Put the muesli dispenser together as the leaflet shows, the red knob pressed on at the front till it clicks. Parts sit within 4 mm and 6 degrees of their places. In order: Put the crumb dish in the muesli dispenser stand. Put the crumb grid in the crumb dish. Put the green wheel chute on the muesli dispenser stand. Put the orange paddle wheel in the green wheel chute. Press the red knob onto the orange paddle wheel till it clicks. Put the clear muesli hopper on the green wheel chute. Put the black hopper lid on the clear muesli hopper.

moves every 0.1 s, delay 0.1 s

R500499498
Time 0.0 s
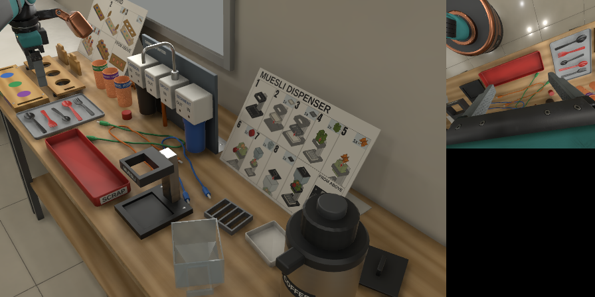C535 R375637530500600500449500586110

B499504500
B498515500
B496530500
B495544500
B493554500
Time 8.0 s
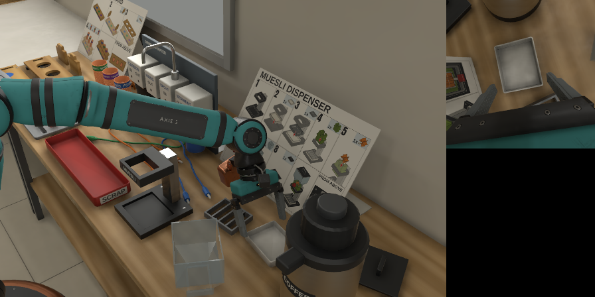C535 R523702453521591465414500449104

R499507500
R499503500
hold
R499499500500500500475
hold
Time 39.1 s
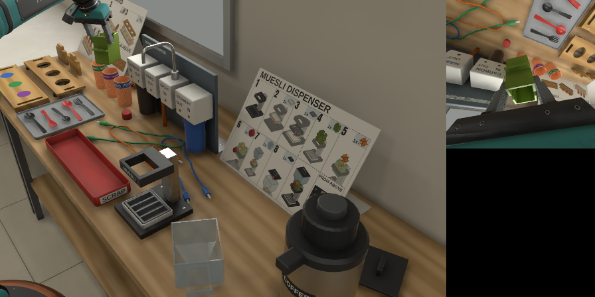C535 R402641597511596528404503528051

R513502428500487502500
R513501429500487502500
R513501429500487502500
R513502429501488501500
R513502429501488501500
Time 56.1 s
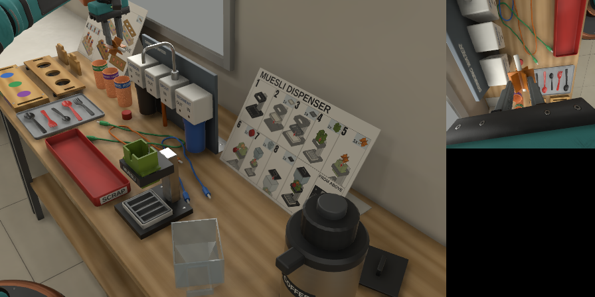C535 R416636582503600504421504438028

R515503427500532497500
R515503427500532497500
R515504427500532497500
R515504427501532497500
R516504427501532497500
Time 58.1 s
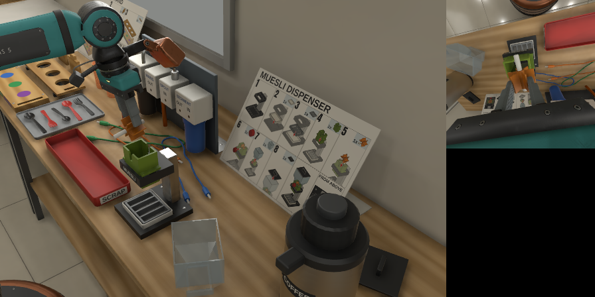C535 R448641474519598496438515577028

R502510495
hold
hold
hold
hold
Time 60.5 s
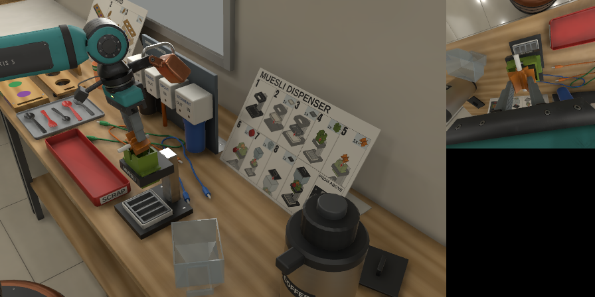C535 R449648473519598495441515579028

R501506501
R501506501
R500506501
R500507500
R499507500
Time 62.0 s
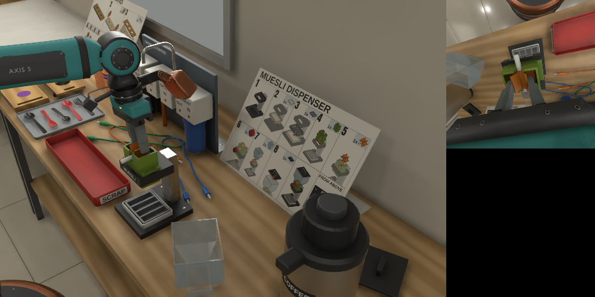C535 R450657474511599489439515578028

R499503500
hold
hold
R499500499500500500510
R499500499500500500507
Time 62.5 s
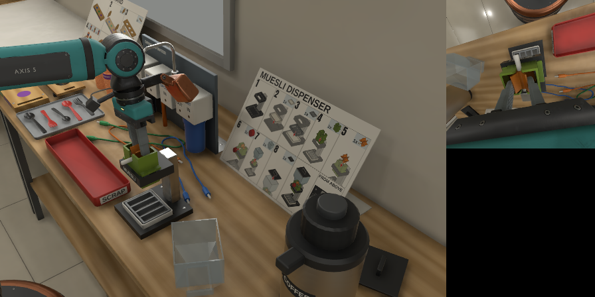C535 R450658474510599488439516578038

hold
R499499500
hold
hold
hold
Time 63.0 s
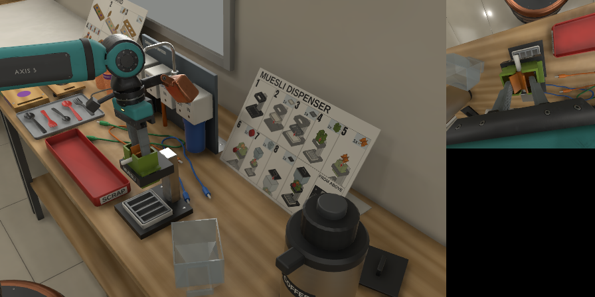C535 R450658474510599488439516578035

hold
R498488501
R497476503
R494460507501500499500
R492455513502500498500
R487468528506500494500
R482489545510499490500
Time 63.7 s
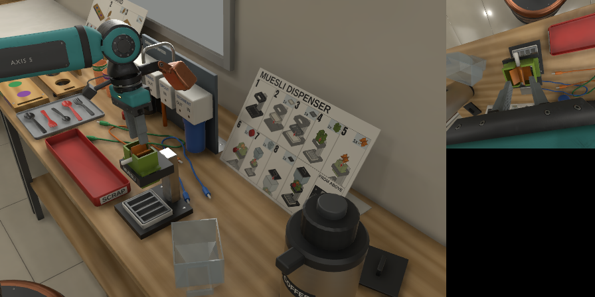C535 R449647477511599489439515578035

R478510558514498487500
R475520563516498485500
R475525565517498484500
R474525565517498484516
R473525566518498484500
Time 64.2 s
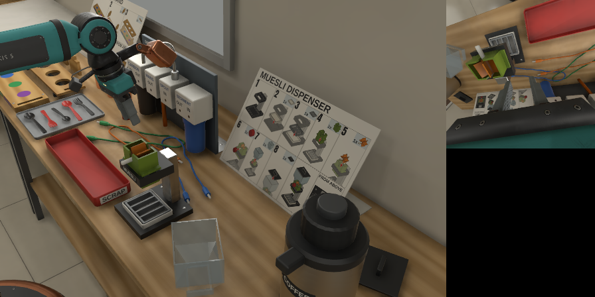C535 R440651499529595507440513579035

R472524566518498483500
R470523565518497483500
R470522565518497483500
R471523565517497484500
R473524566516498486500
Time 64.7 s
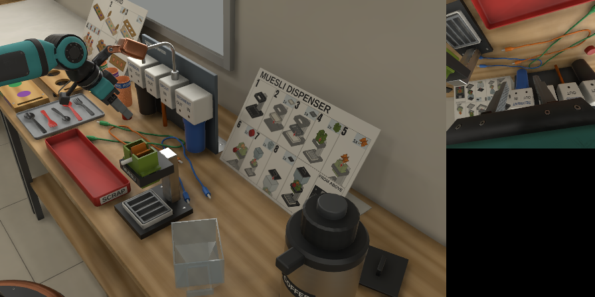C535 R430661525550582528441508580051

R475525566513498488500
R478526567511498491500
R481527568509498493500
R484528568508498495500
R487529568506498496500
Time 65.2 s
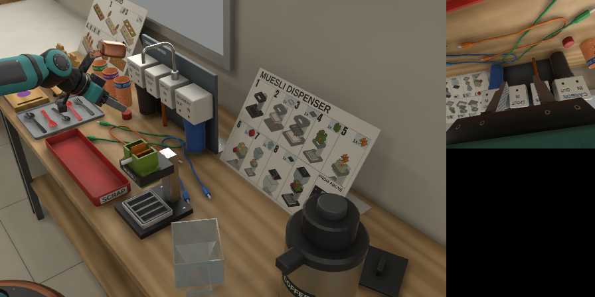C535 R421671552561568541440505580051

R489529567505498498500
R490530567504498499500
R491530566
R492529564503499499500
R492528561503499499500
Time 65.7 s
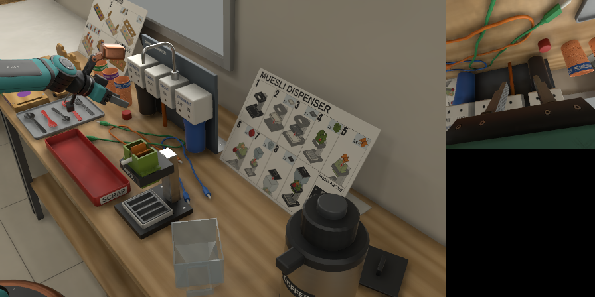C535 R417683579562564546439502579051

R494528549
R495527537502499500500
R497524521
R498518510
R499511503
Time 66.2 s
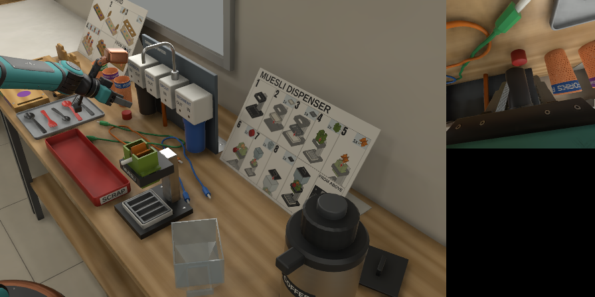C535 R415694596562563548438500579051

hold
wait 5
R500498498
hold
hold
R499505498
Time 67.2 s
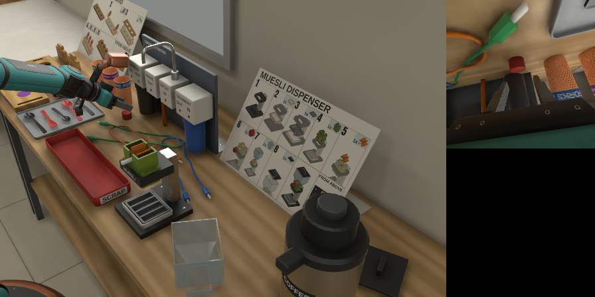C535 R415696597561562548438500579051

R499513497
R499520498
R499522498
R500519499
R500514499
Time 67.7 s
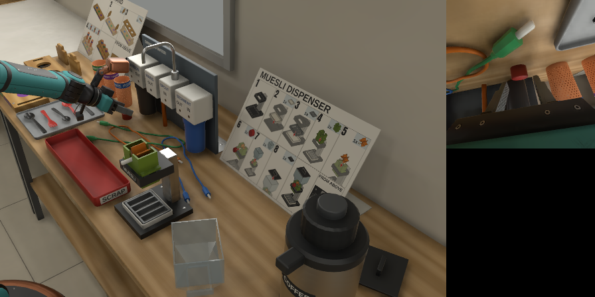C535 R415703596561562548438500579051

R500508499
hold
hold
R499499499501500500471
hold
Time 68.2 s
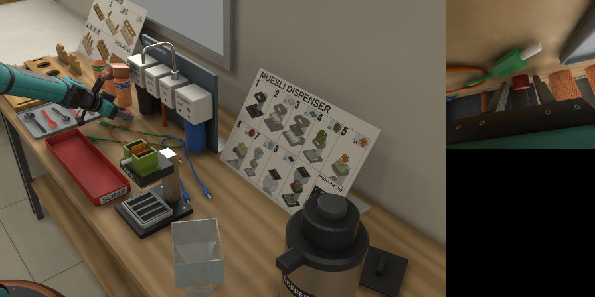C535 R415706596561562548438500579051

hold
hold
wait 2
R500487498
R500476495501501501500
R500465483505506504500
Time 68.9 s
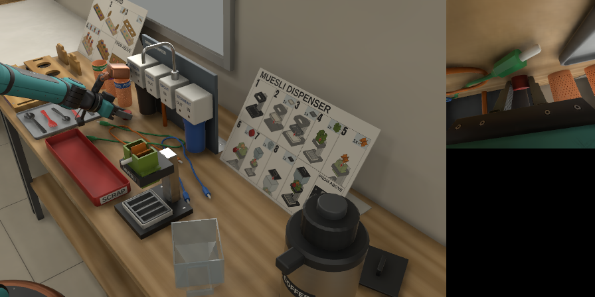C535 R415705596561562549438499579032

R501463468510512509500
R501470452515519514500
R502480442518524517500
R502488436520527519500
R501492434521528519500
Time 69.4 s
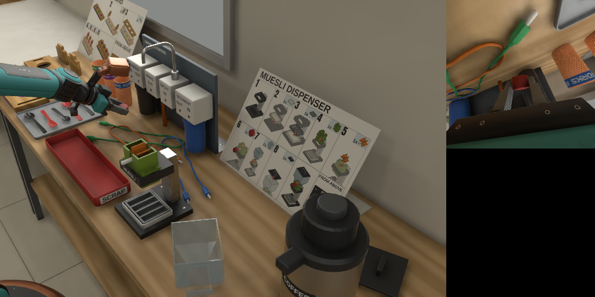C535 R416693581561564547458477588032

R501492433521528519500
R501492432521529518500
R501490432521529518500
R501489431521529518500
R501487432521529518500
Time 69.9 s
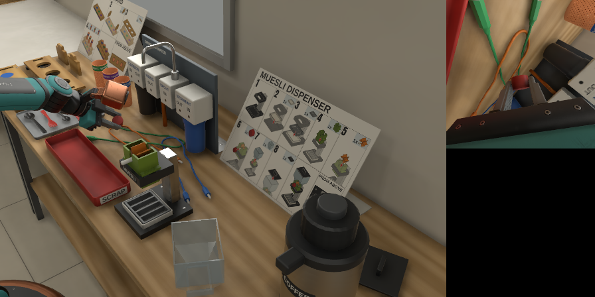C535 R416690555562566542503445583032

R500485431521530517500
R500483431521530517500
R499481431521531516500
R499480431521531516500
R499478432521531516500
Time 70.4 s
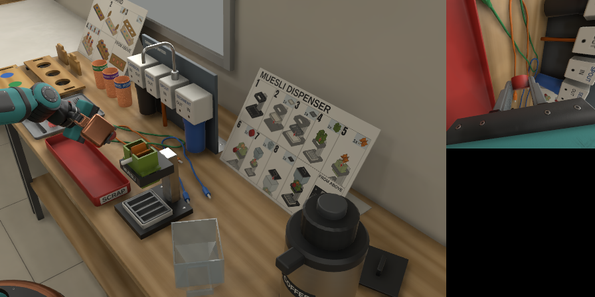C535 R416684528562569537547429553032

R501477432521531515500
R503477432521531515500
R505477433521531514500
R508477434521531514500
R511478436521532513500
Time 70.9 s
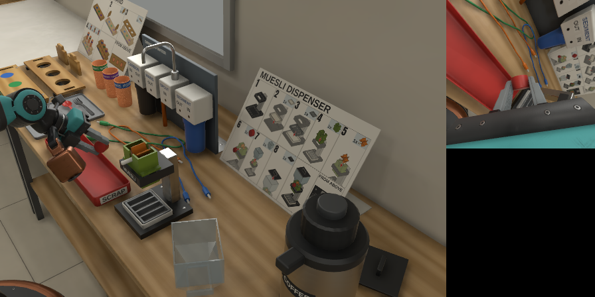C535 R417675501562572532575434505032

R514479437520531513500
R516480440520531512500
R518481442519530511500
R520482445518529510500
R522483446518529510500
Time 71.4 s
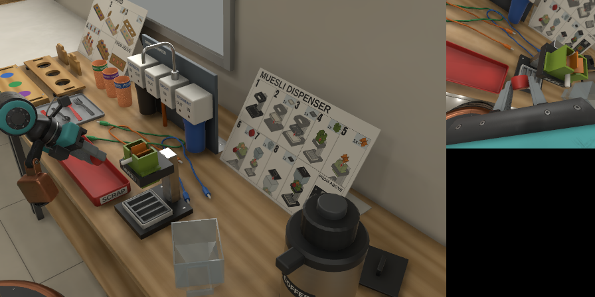C535 R423668477561574528576453456032

R525484453516526509500
R528487466514523507500
R528490481510516505500
R524494494505510503500
R516497500
